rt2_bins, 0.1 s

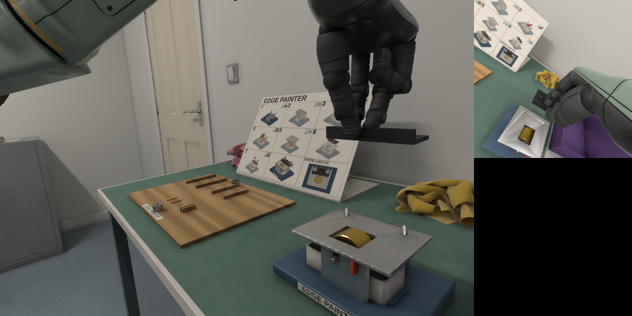R 655 -433 217, 8 -1 -100, 98 -16 8, 0, tips 20 45 148, 31 64 150, 8 64 149, -13 52 68. Camera 310 -566 251, 68 70 -20, 71 -70 -7

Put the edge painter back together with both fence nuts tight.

0 128 128 125 128 128 128 255 128 128 128 128 128 128 128 128 128 128 128 128
